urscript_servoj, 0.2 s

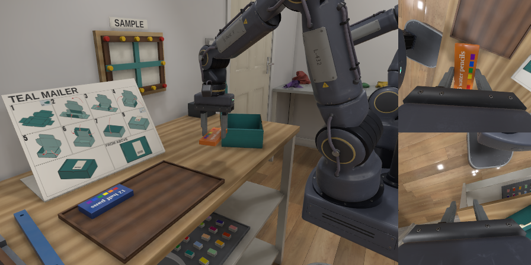R joints -2 -8 -7 121 -23 66 4, 302 -298 142, 0 0 -100, 0 100 0, 40. L joints -1 13 -2 106 -23 63 -56, 410 267 122, 0 0 -100, 91 41 1, 49. Torso joints 447. Base. Camera -101 828 380, 68 -66 -32, -70 -71 -2
servoj([-0.0269, -0.1312, -0.1209, 2.1186, -0.4059, 1.1479, 0.0778]) # right
rq_move(162) # right
servoj([-0.0181, 0.2214, -0.0313, 1.8517, -0.3940, 1.0920, -0.9718]) # left
rq_move(141) # left
set_torso([0.447])
set_base([0.000, 0.000, 0.0000])

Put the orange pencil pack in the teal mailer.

servoj([-0.0268, -0.1315, -0.1212, 2.1189, -0.4055, 1.1470, 0.0772]) # right
servoj([-0.1561, 0.1928, 0.0246, 1.9692, -0.3951, 1.0805, -0.6724]) # left
rq_move(146) # left
set_base([0.000, 0.000, -0.0003])
